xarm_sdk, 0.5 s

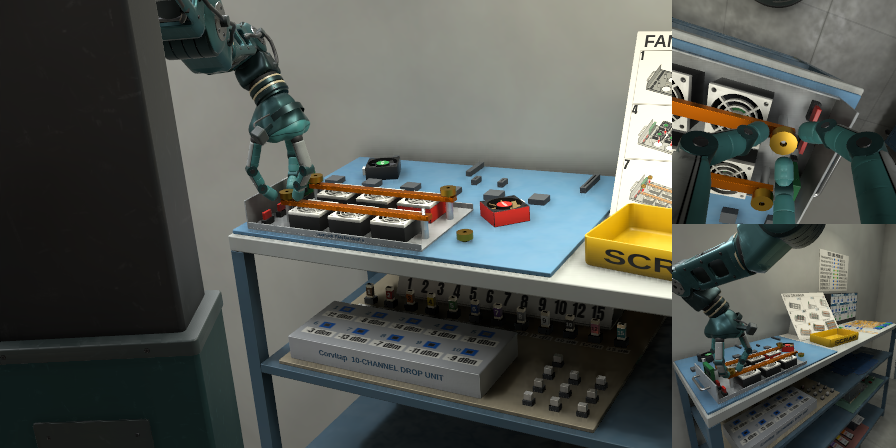R 563 -78 949, 1 1 -100, 64 77 2, 33, tips 0 -25 153, 21 12 152, -22 12 152. Base. Camera -938 -363 1444, 93 13 -35, 10 -99 -11
arm.set_servo_cartesian([563.1, -78.2, 949.4, 178.9, 0.1, 140.1])
arm.set_gripper_position(189)
arm.move_thumb(0.0, -24.8, 152.6)
arm.move_index(21.1, 12.2, 152.2)
arm.move_middle(-21.6, 12.5, 152.5)
base.move(0.0, 0.0, 0.0)

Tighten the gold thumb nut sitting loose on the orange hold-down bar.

arm.set_servo_cartesian([561.4, -78.6, 949.6, 179.6, 0.1, 204.5])
arm.set_gripper_position(186)
arm.move_thumb(0.0, -24.6, 152.5)
arm.move_index(21.3, 12.0, 152.2)
arm.move_middle(-22.0, 12.1, 152.4)
